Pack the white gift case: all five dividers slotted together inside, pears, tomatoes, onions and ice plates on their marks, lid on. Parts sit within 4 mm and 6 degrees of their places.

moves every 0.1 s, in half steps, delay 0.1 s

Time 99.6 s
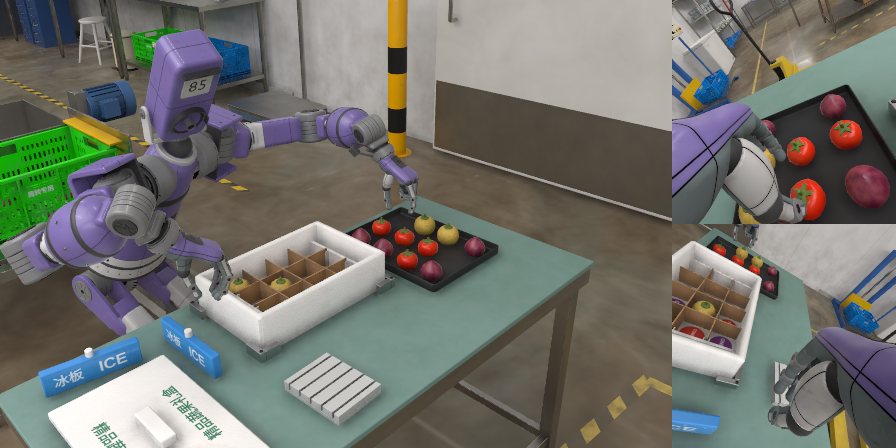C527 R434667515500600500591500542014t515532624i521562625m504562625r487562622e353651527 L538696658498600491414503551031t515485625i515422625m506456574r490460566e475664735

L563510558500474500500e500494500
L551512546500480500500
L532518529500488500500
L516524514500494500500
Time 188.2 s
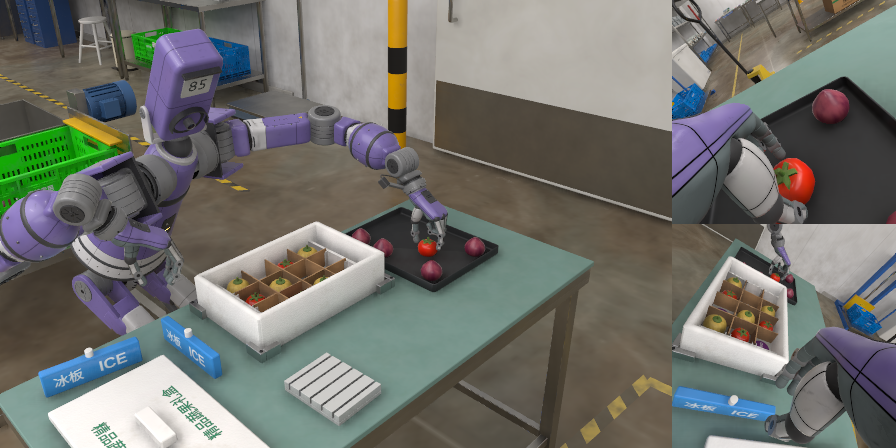C527 R407667528500600501591500542032t515523624i521570626m504570626r487570622e329659536 L553716641496599490424503565036t515488624i515419625m506456574r490460566e486658715

hold
hold
Lt500494500i500505500
hold
Lt500494500i500505500
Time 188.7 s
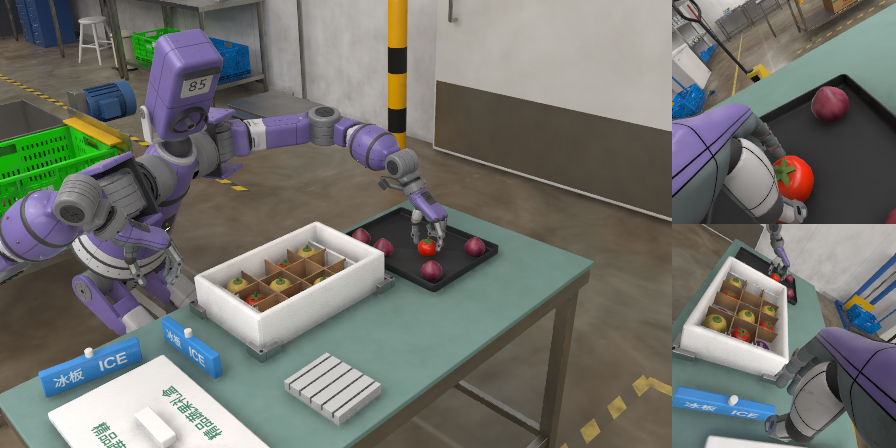C527 R407667528500600501591500542032t515523624i521570626m504570626r487570622e329659536 L553716641496599491424503565034t515487624i515420625m506456574r490460566e486658715

Lt500496500i500505500
Lt500501500i500502500
Lt500497499i500504499
Lt501492499i501508499m500500497r500500498
Lt501488498i501511498r500500497
Lm500500497r500500497
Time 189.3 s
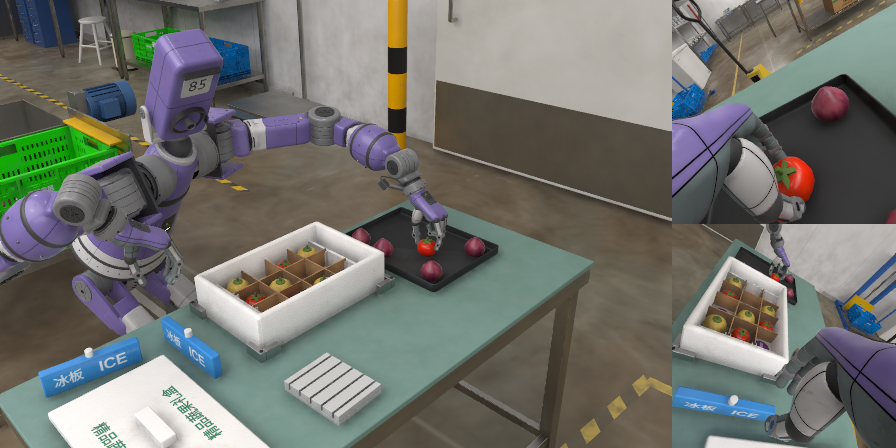C527 R407667528500600501591500542032t515523624i521570626m504570626r487570622e329659536 L553716641496599491424503565027t515482624i515425625m506456573r490460565e486658715

Lt501488498i501511498m500500497r500500497
Li501511498m500500497r500500497
Lm500500497r500500497
L499496498m500500497r500499497
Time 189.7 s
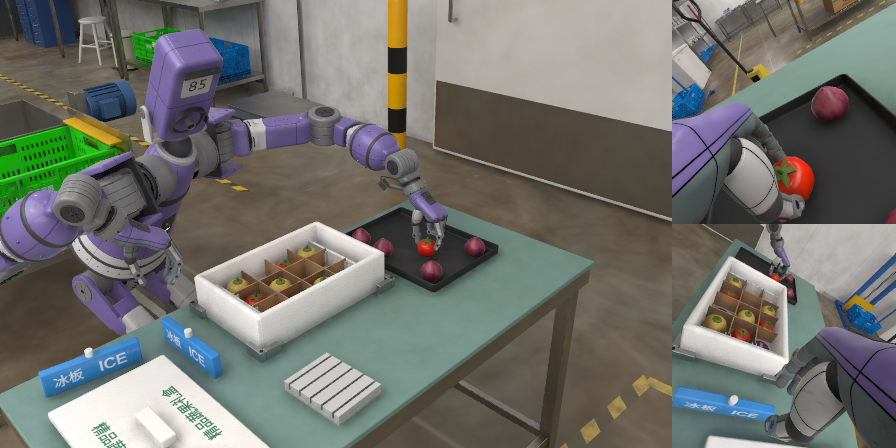C527 R407667528500600501591500542032t515523624i521570626m504570626r487570622e329659536 L553716641496599491424503565025t515481624i515426625m506456569r490460561e486658715

L500490500
L500478500t500489498m500500497r500499497
L500468500
L492450496500496500500
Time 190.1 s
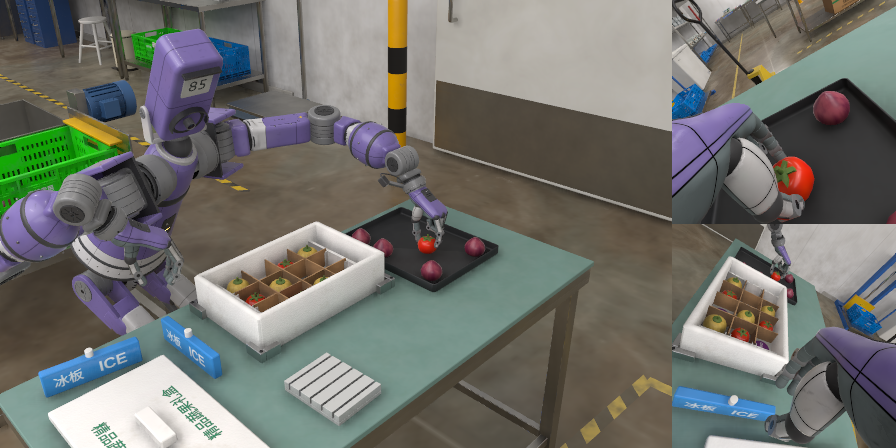C527 R407667528500600501591500542032t515523624i521570626m504570626r487570622e329659536 L553714641496599491424503565024t515480624i515426625m506456566r490459558e486657715

L482432492500492500500m500499498r500499499e493460511
L464420483500488500500
L440426475500482500500
L423444468500474500500
